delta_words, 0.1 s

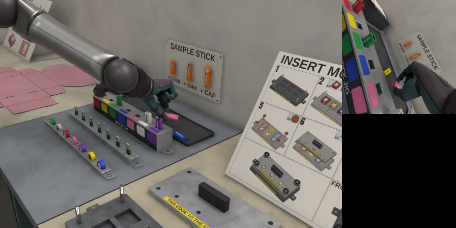R -12 397 866, 42 89 18, 22 -29 93, 6, tips 15 31 124, 16 60 126, 7 44 68, -10 41 60, -21 40 54. Base. Camera 447, 0 42 91, 100 -1 0

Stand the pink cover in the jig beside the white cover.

R left 6 up 9 near 3 tipaway 8 cw 9 tipleft 3 close 6t501506498i501494498m500500499r500500500l500500500 B500500500
